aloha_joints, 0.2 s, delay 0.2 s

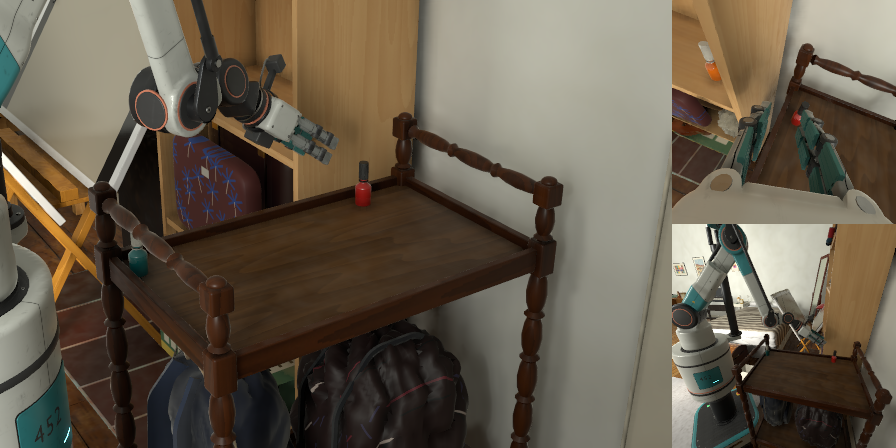R joints -69 43 161 -15 38 -160, 329 647 822, 44 68 -59, 83 -55 -1, 45. Torso joints 24. Camera 637 -890 1420, -15 89 -43, 98 18 1
[-1.196, 0.752, 2.810, -0.270, 0.656, -2.795, 0.38, 0.024]

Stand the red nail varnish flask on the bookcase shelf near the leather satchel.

[-1.147, 0.757, 2.787, -0.291, 0.661, -2.777, 0.38, 0.024]
